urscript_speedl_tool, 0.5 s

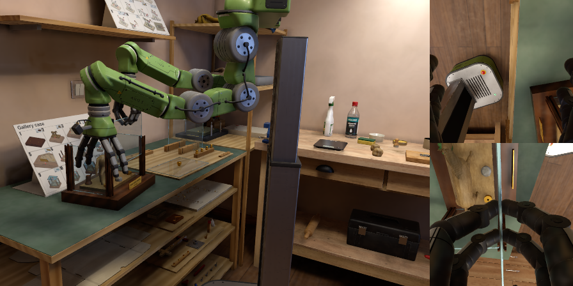R -327 240 1316, -2 99 -10, 96 0 -27, 0, tips 18 -7 145, 18 6 146, -18 6 146, -18 -7 146. L -316 311 968, 0 100 0, -87 0 49, 126, tips 18 74 147, 18 -74 147, -18 -74 147, -18 74 147. Base. Camera 1356, 1 23 97, 100 -4 0

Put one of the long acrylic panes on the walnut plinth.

speedl(in_tool([0.016, 0.000, 0.145, 0.00, 0.00, 0.00]), a=5) # right
rq_move(254) # right
set_thumb([0.000, 0.000, 0.000]) # right
set_index([0.000, 0.000, 0.000]) # right
set_middle([0.000, 0.000, 0.000]) # right
set_ring([0.000, 0.000, 0.000]) # right
speedl(in_tool([0.000, 0.000, 0.000, 0.00, 0.00, 0.00]), a=5) # left
rq_move(0) # left
set_thumb([0.000, 0.000, 0.000]) # left
set_index([0.000, 0.000, 0.000]) # left
set_middle([0.000, 0.000, 0.000]) # left
set_ring([0.000, 0.000, 0.000]) # left
set_base([0.000, 0.000, 0.000])
